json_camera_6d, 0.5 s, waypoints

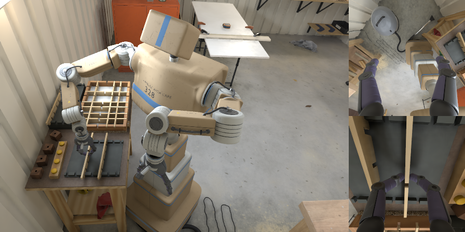R -479 208 1305, -8 71 70, -99 -2 -10, 8, tips 0 -12 146, 0 12 147. L -76 244 893, -8 71 70, -81 -45 37, 126, tips 0 75 146, 0 -74 147. Base. Camera 1137, 8 -71 -69
{"right": {"position": [-0.479, 0.208, 1.305], "rotation": [0.056, 0.703, -0.709, -0.995, -0.019, -0.098], "gripper": 0.008, "thumb": [0.000, -0.012, 0.146], "index": [0.000, 0.012, 0.147]}, "left": {"position": [-0.076, 0.244, 0.893], "rotation": [-0.581, 0.535, -0.614, -0.810, -0.453, 0.372], "gripper": 0.126, "thumb": [0.000, 0.075, 0.146], "index": [0.000, -0.074, 0.147]}, "base": [0.000, 0.000, 0.000]}

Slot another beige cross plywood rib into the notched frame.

{"right": {"position": [-0.479, 0.200, 1.297], "rotation": [0.057, 0.702, -0.710, -0.995, -0.020, -0.099], "gripper": 0.000, "thumb": [0.000, 0.019, 0.126], "index": [0.000, -0.032, 0.114]}, "left": {"position": [-0.076, 0.244, 0.893], "rotation": [-0.581, 0.535, -0.614, -0.810, -0.454, 0.371], "gripper": 0.126, "thumb": [0.000, 0.075, 0.146], "index": [0.000, -0.074, 0.147]}, "base": [0.000, 0.000, 0.000]}
